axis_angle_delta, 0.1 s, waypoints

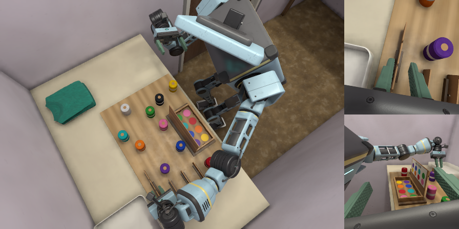R 371 -61 243, -12 99 2, 95 11 28, 110. L 617 516 102, 17 -52 -84, -95 -31 1, 26. Base. Camera 563 514 1051, -11 -32 -94, -96 28 1

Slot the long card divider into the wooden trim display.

right position: 0.0 0.0 0.0; rotation: -0.14 -0.89 0.43 0.2
left position: 0.2 -0.1 -0.7; rotation: 0.49 -0.61 0.62 0.2
base: 0.0 0.1 0.0
